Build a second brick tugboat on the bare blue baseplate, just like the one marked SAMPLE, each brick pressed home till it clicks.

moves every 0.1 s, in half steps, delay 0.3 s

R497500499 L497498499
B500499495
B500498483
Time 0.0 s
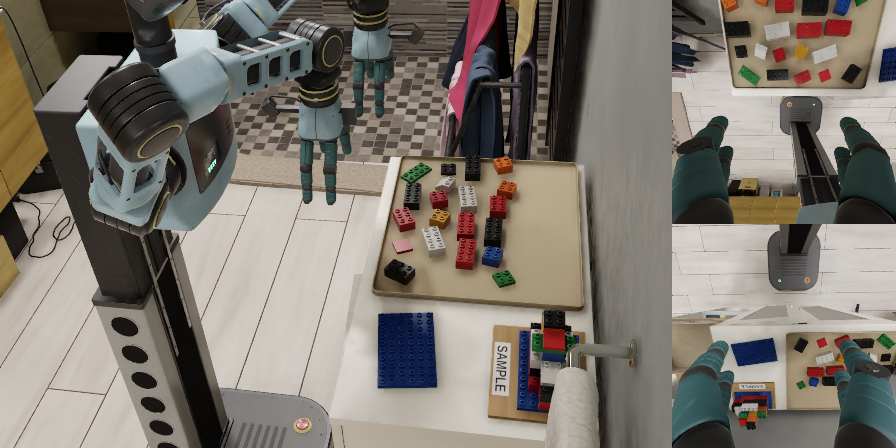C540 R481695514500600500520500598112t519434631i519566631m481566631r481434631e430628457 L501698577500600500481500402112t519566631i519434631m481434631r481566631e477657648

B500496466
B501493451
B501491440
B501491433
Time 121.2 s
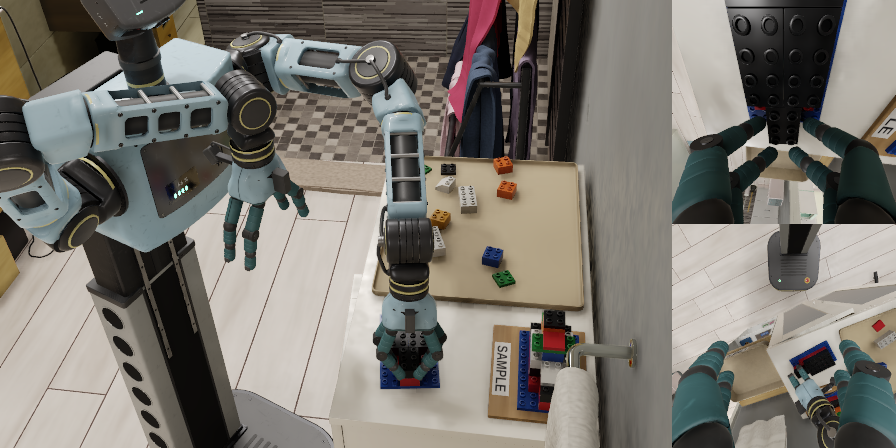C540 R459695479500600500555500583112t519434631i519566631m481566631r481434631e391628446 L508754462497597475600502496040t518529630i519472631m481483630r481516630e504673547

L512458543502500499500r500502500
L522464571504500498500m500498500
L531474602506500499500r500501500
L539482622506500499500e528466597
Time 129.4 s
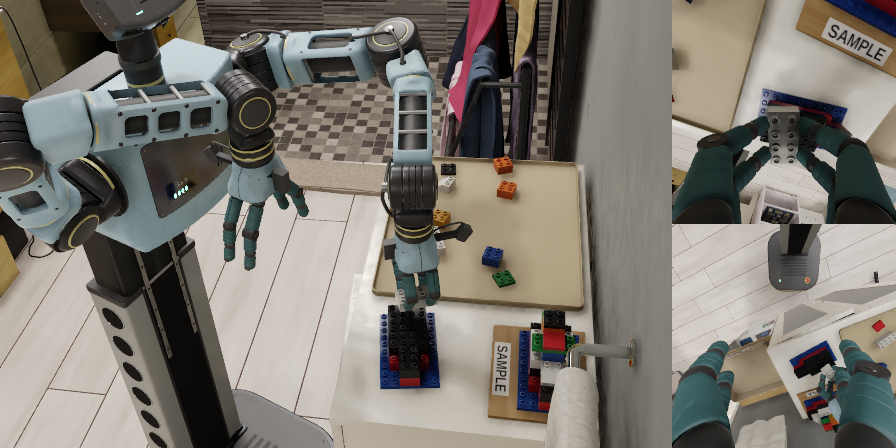C540 R459695479500600500555500583112t519434631i519566631m481566631r481434631e391628446 L512740485500600501515501401024t518520630i519479631m481480630r481520630e510672560

L496518491
L499510498499502498500
hold
hold
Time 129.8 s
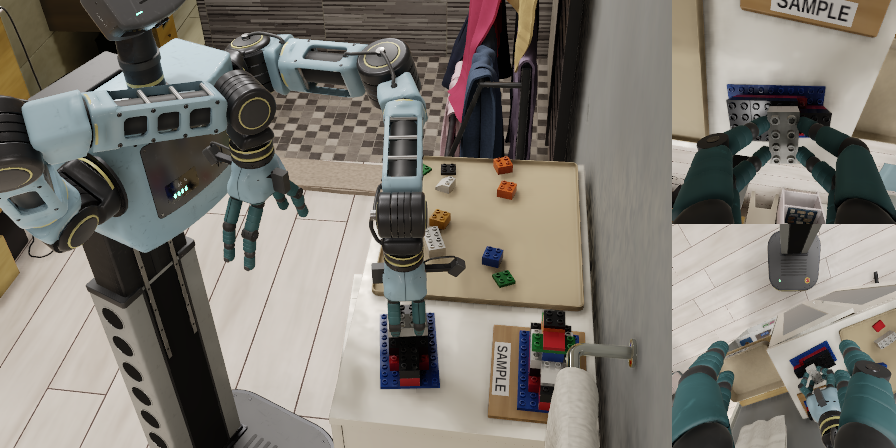C540 R458695479500600500555500583112t519434631i519566631m481566631r481434631e391628446 L508744476501600501497501400024t519520630i519479631m481480630r481520630e507675551

hold
hold
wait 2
L501500506
hold
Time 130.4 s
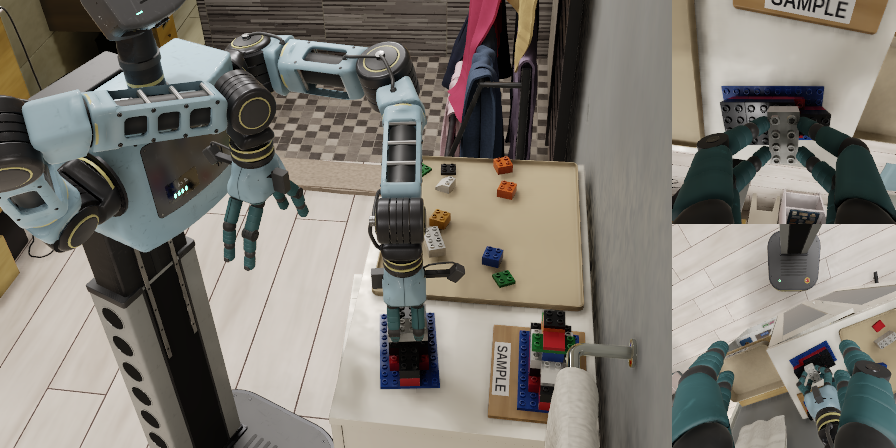C540 R458695479500600500555500583112t519434631i519566631m481566631r481434631e391628446 L508745475501600500496500400024t518520630i519479631m481480630r481520630e506676550

Lt500471485i500545468r500457472
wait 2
L499500503501500502500
L499502503502500504500
L499506503
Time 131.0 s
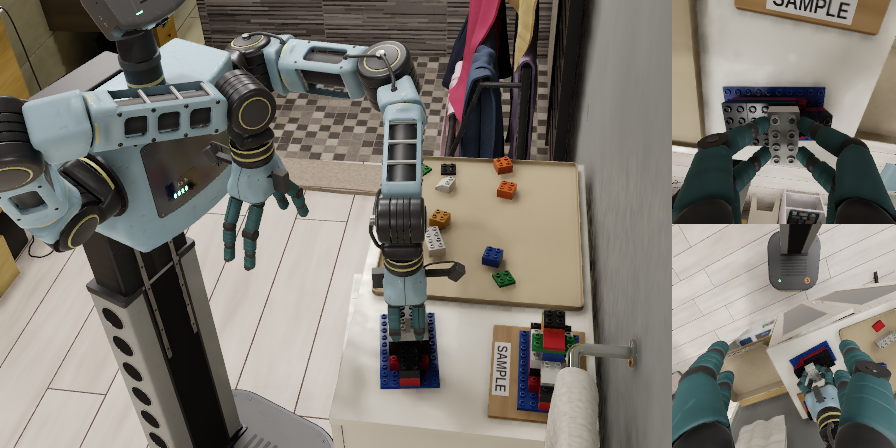C540 R458695479500600500555500583112t519434631i519566631m481566631r481434631e391628446 L508746476501600500496500400024t518520630i519479631m481480630r481520630e507676551

L499510503
L499510503
L499508503
hold
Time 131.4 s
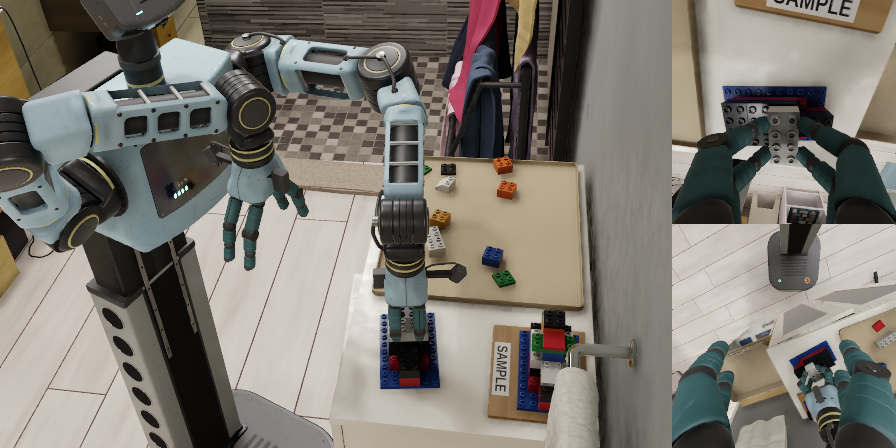C540 R458695479500600500555500583112t519434631i519566631m481566631r481434631e391628446 L509746476500600501496501400024t518520630i519479631m481480630r481520630e507676550

hold
hold
hold
hold
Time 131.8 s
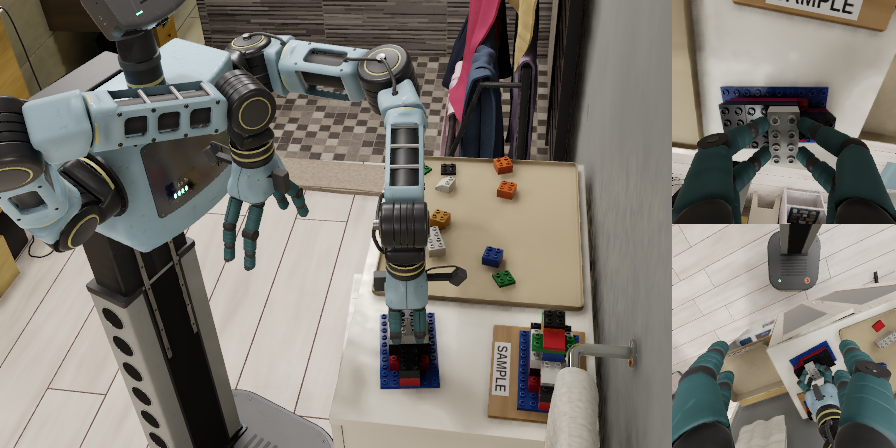C540 R458695479500600500555500583112t519434631i519566631m481566631r481434631e391628446 L509748476500600501496501400024t518520630i519479631m481480630r481520630e507677550

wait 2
L496500502498502501500
L496502502
L496504502
L498506501
L498510501
L498514501
L499522503
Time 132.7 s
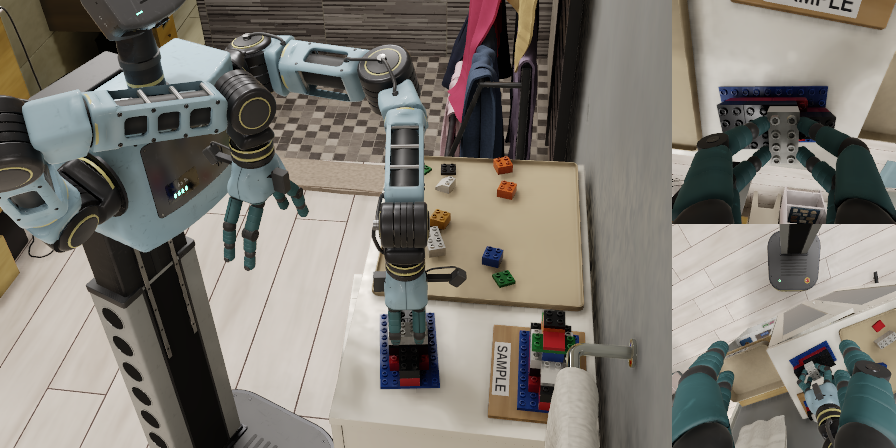C540 R458695479500600500555500583112t519434631i519566631m481566631r481434631e391628446 L508748476499600500495500400024t518520630i519479631m481480630r481520630e507677551

L499532503
L499532503t500471486i500545468m500545468
Lt500470483i500545469m500545469r500456470
hold
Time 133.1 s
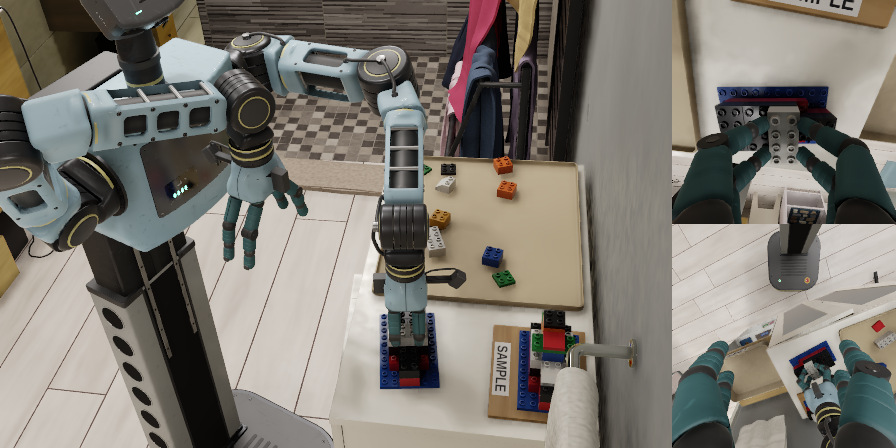C540 R458695479500600500555500583112t519434631i519566631m481566631r481434631e391628446 L508749476500600500495500400024t519520630i519479631m481480630r481520630e507678550

hold
hold
hold
L498512501t500484494i500526489m500526489r500475489
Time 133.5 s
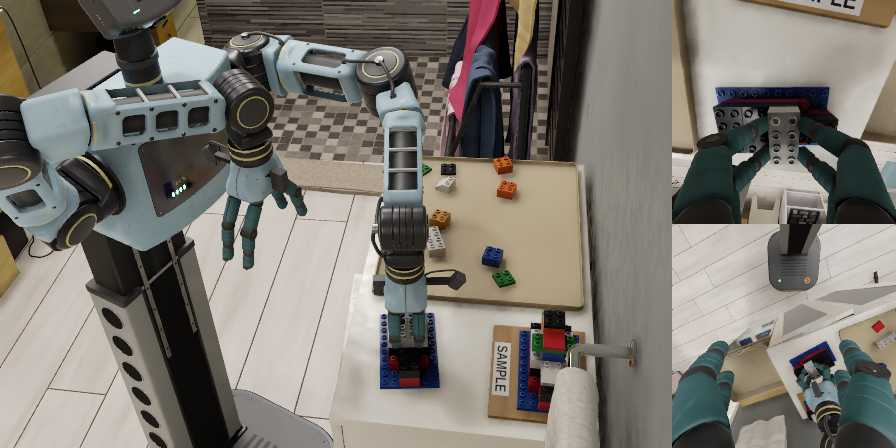C540 R458695480500600500555500583112t519434631i519566631m481566631r481434631e391628446 L508750476500600500496500400024t519520629i519480630m481480630r481520630e507679550

L498502501t500500501i500499500m500501500r500501500
L498500501t500502500i500498500m500498500r500502500
L498498501t500503500i500497500m500497500r500503500
L499488503
L497476503
L498462510501498502500t500499500
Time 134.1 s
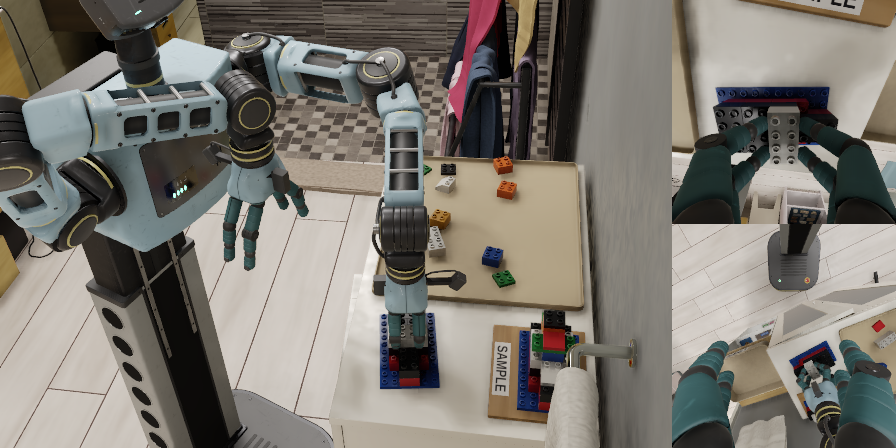C540 R459695479500600500555500583112t519434631i519566631m481566631r481434631e391628446 L508750475499600501495500400028t519522630i519477631m481478631r481522630e506679550

L502456519t500505500i500494500m500494500r500506500
L506458545501496506500t500518501i500482500m500481500r500518500
L512464573499494509500t500518502i500482501r500518501
L520474607500492511500t500513500i500487500m500487500
